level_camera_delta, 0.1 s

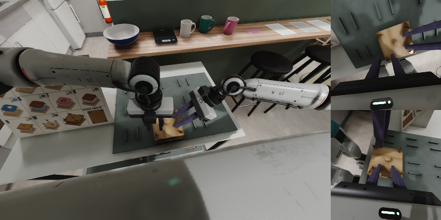R 49 450 231, -65 75 -12, -19 0 98, 38. L -43 415 184, 0 100 0, 100 0 0, 37. Base. Head -10 57. Camera 525, 0 84 54, 100 0 0

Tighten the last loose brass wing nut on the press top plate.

R502512499500500497501 L503501486500459500500 B500500500 E500500
